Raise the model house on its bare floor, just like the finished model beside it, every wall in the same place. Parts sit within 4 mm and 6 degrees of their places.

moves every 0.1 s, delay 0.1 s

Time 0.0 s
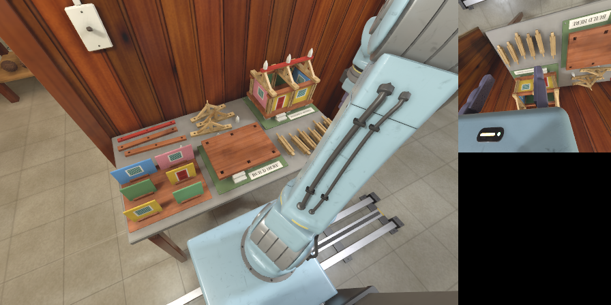C555 R582604363500600500409500458072e546519299

hold
B500504500
B500515500
B500530500
B500543500
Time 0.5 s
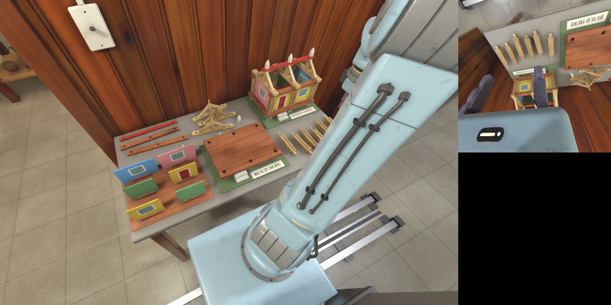C555 R582605363500600500409500458072e547519299

B500552501
B500556501
B500556500
B500550500
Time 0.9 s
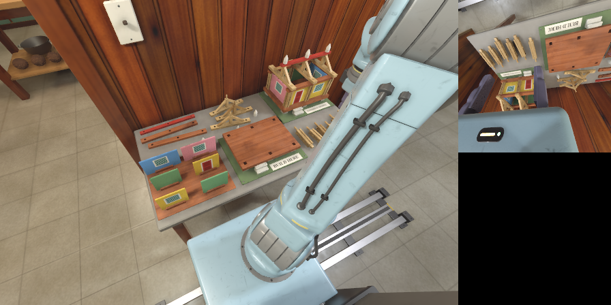C555 R582604363500600500409500458072e549519300

B500539500
B500527500
B500513500
hold
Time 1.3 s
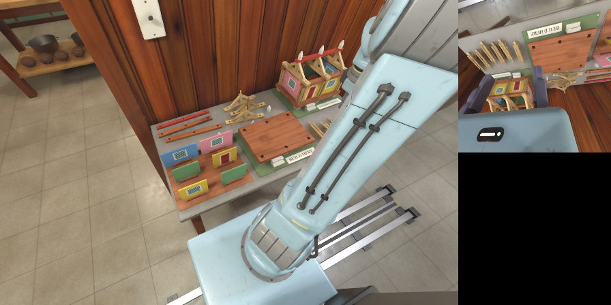C555 R583604363500600500409500458072e547519299

hold
hold
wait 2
R500501500
R500507500e500507500
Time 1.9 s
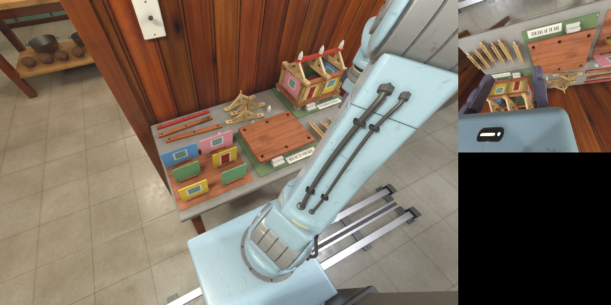C555 R582604363500600500409500458072e546519299

R500516500e500516500
R500522500e500521500
R500525500e501521501
R500525500e501521501
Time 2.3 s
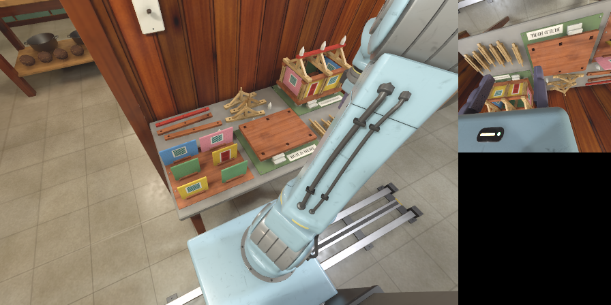C555 R582605363500600500409500458072e546519299

R500522500e500521500
R500519500e499521499
R500513500e498519498
hold
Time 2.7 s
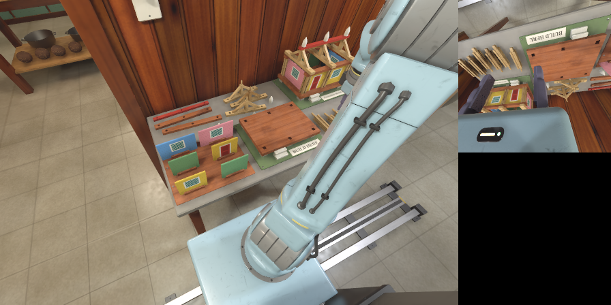C555 R582606363500600500409500458072e546519299

hold
hold
hold
hold
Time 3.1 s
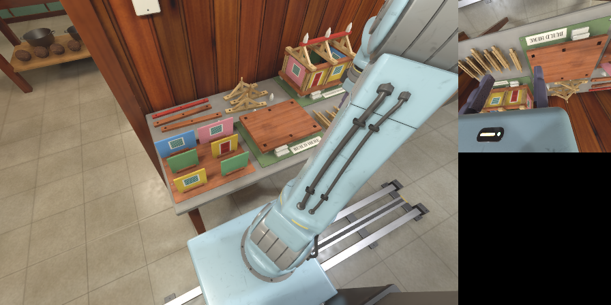C555 R582604363500600500409500458072e546519299

R501499503500506500497
R502497506500513500491
R503501510500522500500
R505506513500529500493
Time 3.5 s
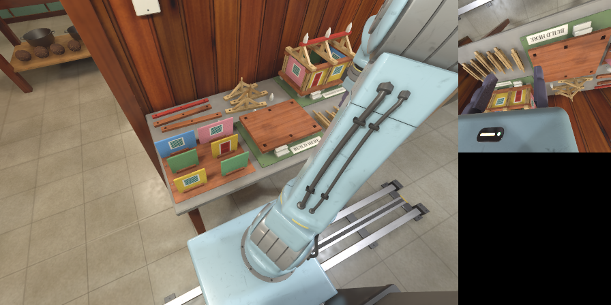C555 R583604365500600500406500467063e546519300

R505510516500532500500
R505511515500532500494
R505512515500532500500
R505513515500533500495
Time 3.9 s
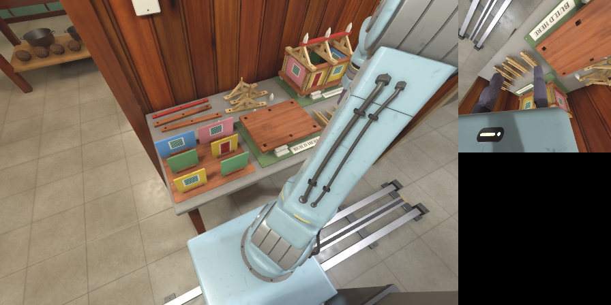C555 R585607371500600500401500512052e549522306

R505513516500533500500
R505513515500533500495
R505514515500533500500
R505514515500533500496
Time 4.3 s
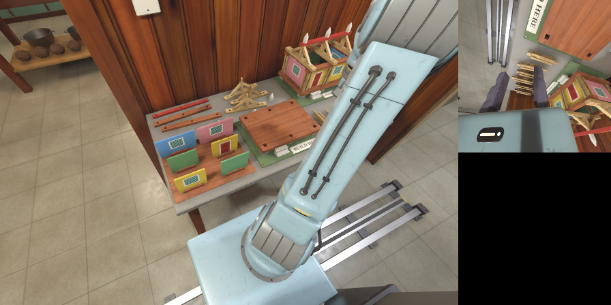C555 R587613377500600500418500558042e551525314

R505514515500532500500
R505515516500533500500e504510517
R505515515500532499500
R505515515500532500496
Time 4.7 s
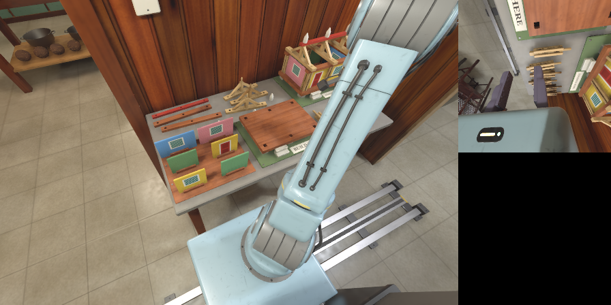C555 R589619384500600500456500590038e553529322

R504515515501532500500
R505516515500532500500
R505517515500533500500
R505517515500533500500
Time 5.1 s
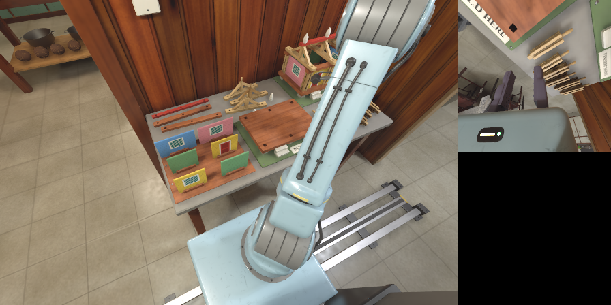C555 R591626391500600500503500600034e553534331

R505517515500533500500
R505518515500533500497
R505519515500533500497
R505519515501532499500
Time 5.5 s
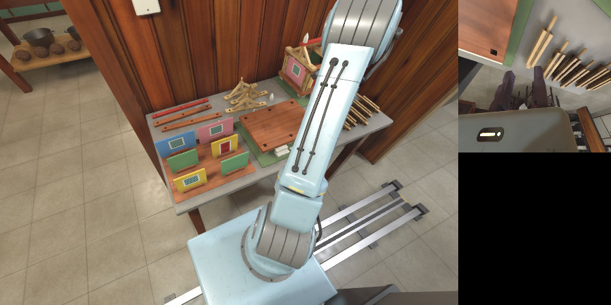C555 R594634397500600500550500586034e552541341

R505520515501532499500
R505520514500531500500e500519519
R504519510500523500500
R503516507500515500500
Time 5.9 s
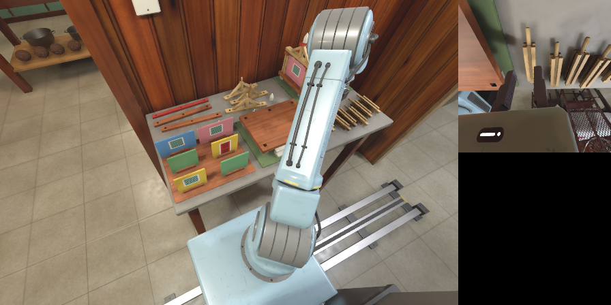C555 R596642403500600500584500554031e551549350

R500509504500507500500
hold
hold
hold
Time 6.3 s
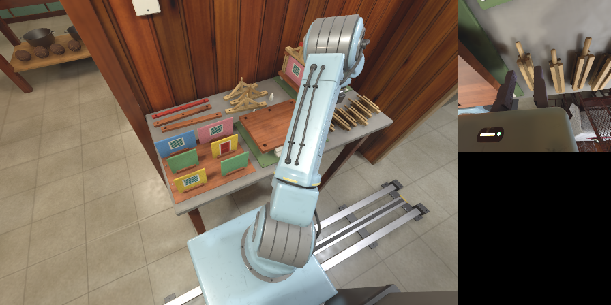C555 R596647405500600500591500541031e551553353

R500508498
R499516497501499501500
R499520498
R499517499500500500495
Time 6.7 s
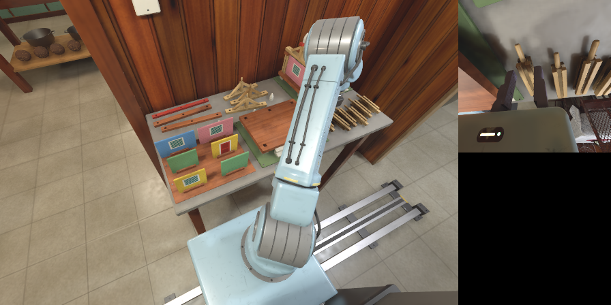C555 R596651405499600500591500542031e552554353

R498512499
R497504498
hold
hold
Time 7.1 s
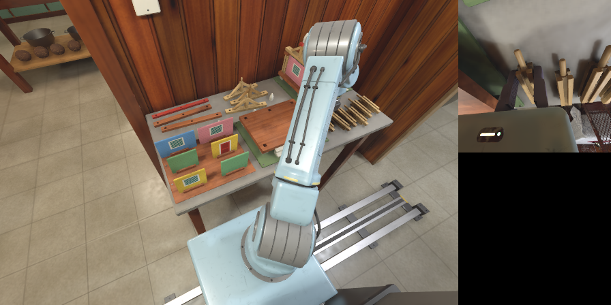C555 R595655404500600500591500542026e552556355

hold
R499500500500500500474
hold
R500500500
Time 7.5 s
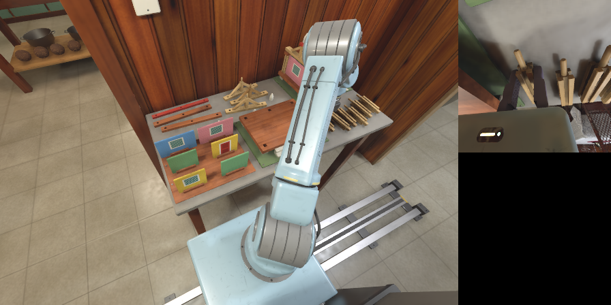C555 R595655404500600500591500542022e552556355

hold
hold
hold
R500489500
R499477500
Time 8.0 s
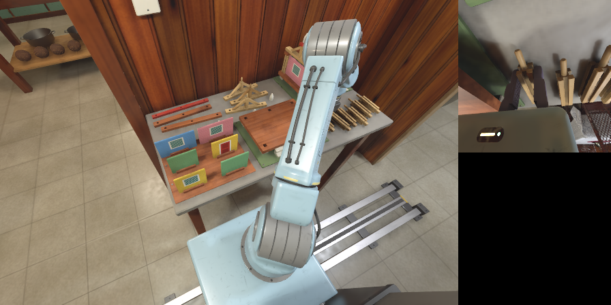C555 R595655404500600500591500542021e552556355

R497462500500499501500
R493453501501497503500
R482449500503494508500
R469453500504491513500
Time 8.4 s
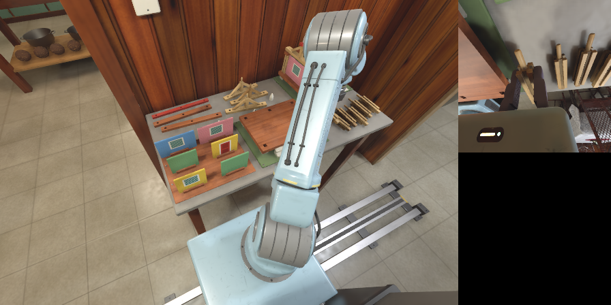C555 R594640404498600501590502543021e549549349

R456464499506487518500
R446476499508483523500
R444484498509481525500
R444486496510480526500e514494485
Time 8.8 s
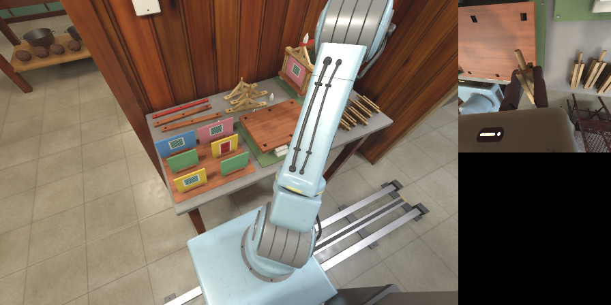C555 R576624404473596507578518560021e550539339

R446488495510481526500e516498490
R448488494509481527500
R451490494509481526500
R453492493509481526500
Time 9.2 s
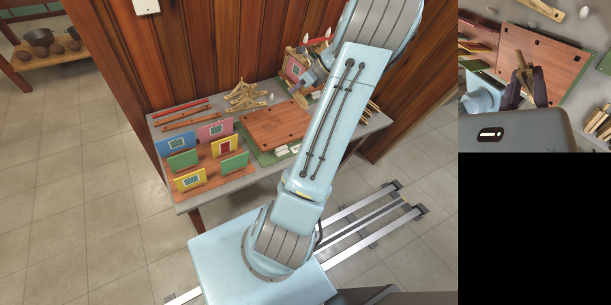C555 R553618402437577506547532582021e555538335

R455493492509480527500
R458494492509480527500
R460496492510480526500
R462498492509481526500
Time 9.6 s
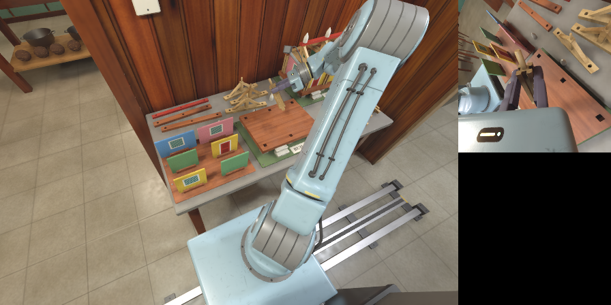C555 R533615399413548493509530595021e562543338

R466501493508481525500
R468504494509482525500
R471509495508483523500
R477513496507486519500
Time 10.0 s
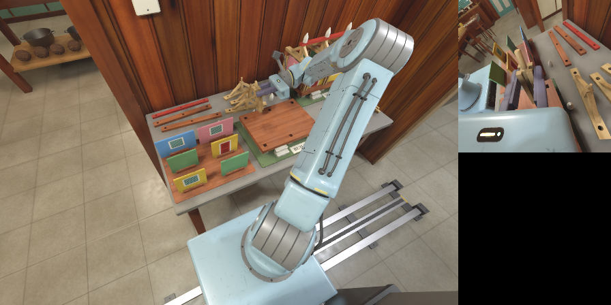C555 R518615396406516471473513595021e569556347

R486515498504491512500
R495513499501496505500
R499508500
hold
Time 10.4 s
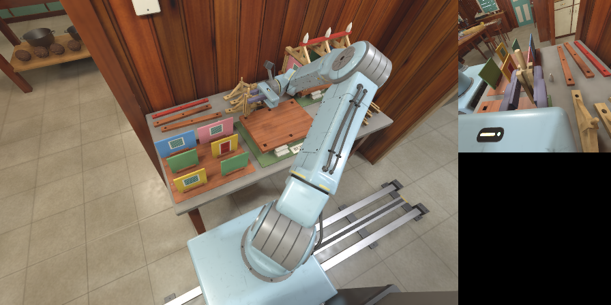C555 R511620394409500458458500591021e572569354

hold
hold
hold
R500500499501501500500
hold
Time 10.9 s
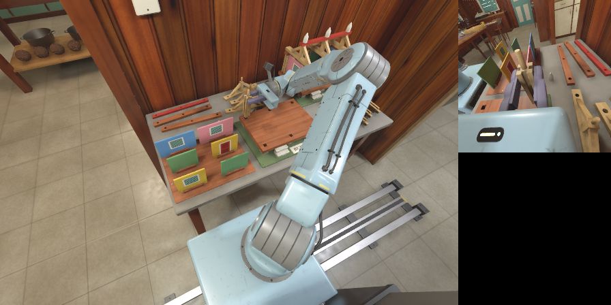C555 R511621394409500458458500591021e572569355

R500501500
R500503500
R500504500e504504500
R500504500
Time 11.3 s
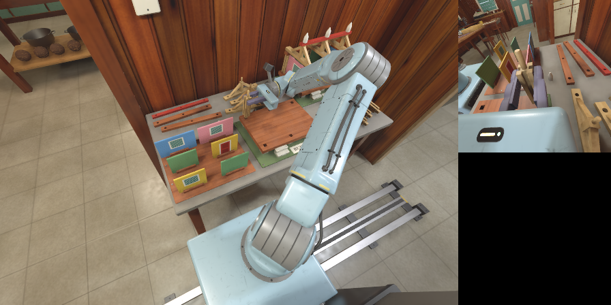C555 R511622394409500459459500591021e572569355

R500505500
R500507500
R500508500
R500507500
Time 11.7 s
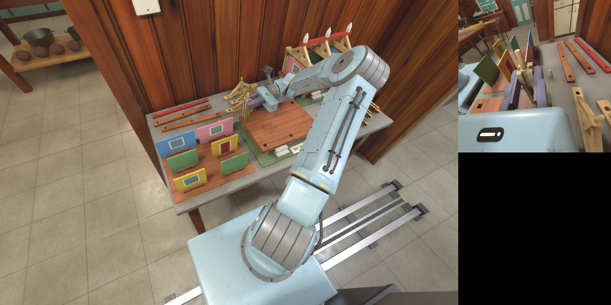C555 R511624394409500459459500591021e574571355

R500504500
hold
hold
R500502500500500500510
R500502500500500500509
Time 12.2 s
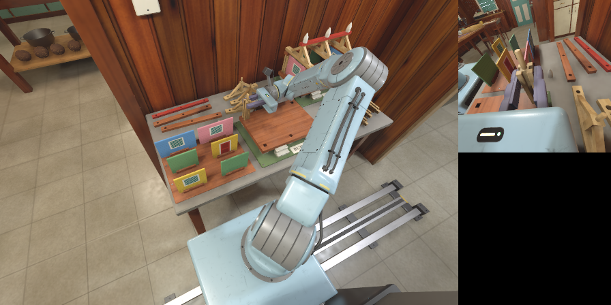C555 R511625394409500459459500591021e574572356

hold
hold
R500499501
R499499502
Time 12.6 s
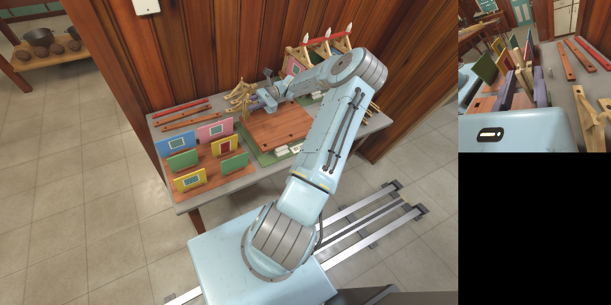C555 R511626394409500459459500591030e574573356

R503496504
R512493507
R517482508
R515466507500501499500
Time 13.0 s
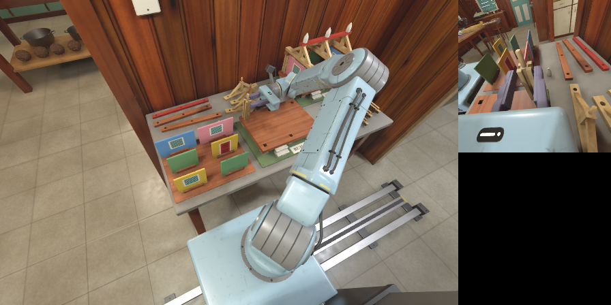C555 R514623397409500459459500591030e574573356

R516454504499503495500
R522452503497507490500
R532464504495512484500
R541482505493516479500
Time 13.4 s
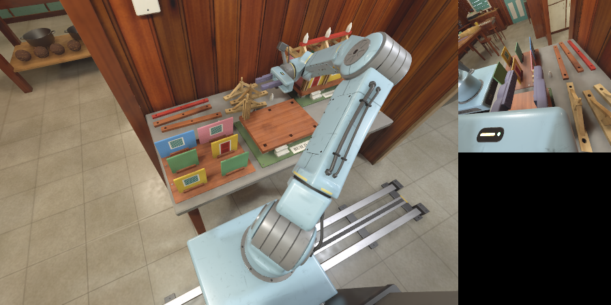C555 R523605399407509466466507594030e574561348

R547496506492518476500
R551502506491519474500
R550505506491518474500
R551505506492518474500
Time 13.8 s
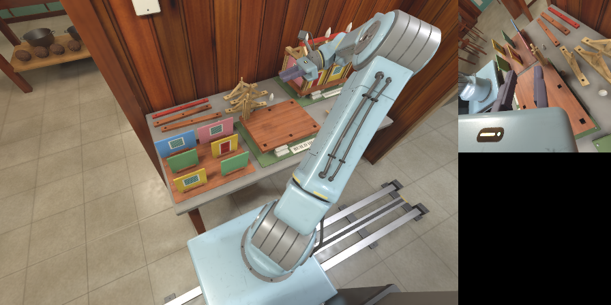C555 R544603401409540488498526597030e570547338

R551504505492518474500
R552504504492518474500e492490492
R552505504491518474500e493493495
R554504504491519473500
